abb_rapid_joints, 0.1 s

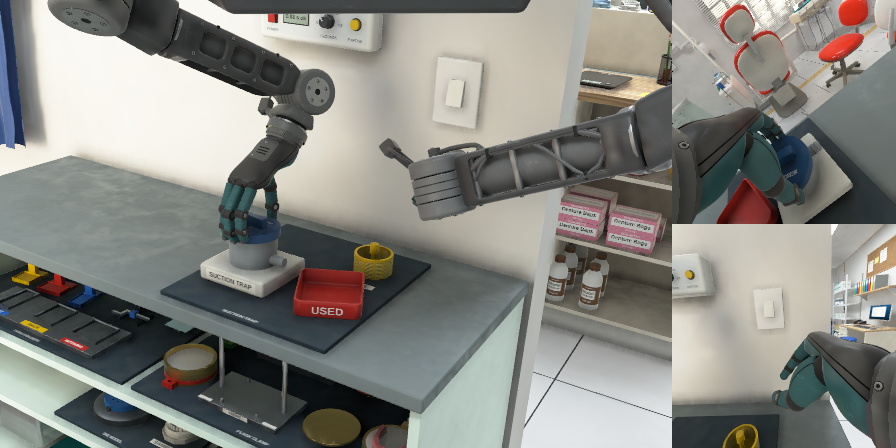R joints -56 19 -30 121 -96 -67 152, 216 -221 1034, 74 0 -67, 34 -86 37, 10, tips 15 29 125, 15 65 126, 6 43 74, -10 40 66. L joints 60 1 -109 74 79 -99 -157, 339 18 959, 0 0 -100, 53 -85 0, 80, tips 15 0 124, 22 -94 126, 4 -95 126, -12 -91 122. Torso joints 612. Base. Camera -750 298 1422, 86 -33 -38, -34 -94 4
T_ROB_R: MoveAbsJ [-56.0,19.4,-30.3,121.3,-96.3,-67.2,152.4], vmax, fine, tool0;
T_ROB_R: g_MoveTo 10.3;
T_ROB_R: Set_thumb [15.1,28.6,124.6];
T_ROB_R: Set_index [15.2,64.5,125.5];
T_ROB_R: Set_middle [6.0,43.3,74.4];
T_ROB_R: Set_ring [-10.2,39.9,66.4];
T_ROB_L: MoveAbsJ [60.1,1.5,-109.1,73.6,79.1,-98.9,-156.9], vmax, fine, tool0;
T_ROB_L: g_MoveTo 79.8;
T_ROB_L: Set_thumb [15.5,0.2,124.3];
T_ROB_L: Set_index [21.6,-94.2,125.5];
T_ROB_L: Set_middle [4.1,-95.0,125.7];
T_ROB_L: Set_ring [-12.2,-91.5,121.9];
Set_torso [612.4];
Set_base [0.0,0.0,0.0];

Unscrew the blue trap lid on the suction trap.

T_ROB_R: g_MoveTo 10.4;
T_ROB_R: Set_thumb [15.3,28.7,124.6];
T_ROB_R: Set_index [15.0,64.7,125.6];
T_ROB_R: Set_middle [5.7,43.3,74.2];
T_ROB_R: Set_ring [-10.2,39.9,66.5];
T_ROB_L: MoveAbsJ [59.2,2.6,-107.0,72.9,80.8,-98.7,-152.6], vmax, fine, tool0;
T_ROB_L: g_MoveTo 64.3;
T_ROB_L: Set_thumb [15.9,-27.0,123.8];
T_ROB_L: Set_index [20.5,-83.1,127.6];
T_ROB_L: Set_middle [4.1,-89.2,125.7];
T_ROB_L: Set_ring [-12.2,-92.6,121.9];
Set_base [-0.1,-0.1,0.0];
